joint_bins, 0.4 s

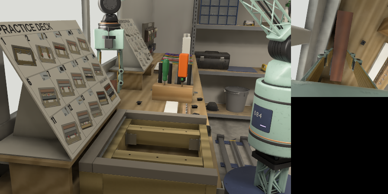R joints 8 43 89 0 48 -80, 873 -122 95, 0 0 -100, -95 32 0, 56. Torso joints 17. Base. Camera 1155 1000 388, -35 -89 -28, -93 36 3

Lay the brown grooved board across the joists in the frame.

120 111 137 128 135 139 67 128 128 128 128
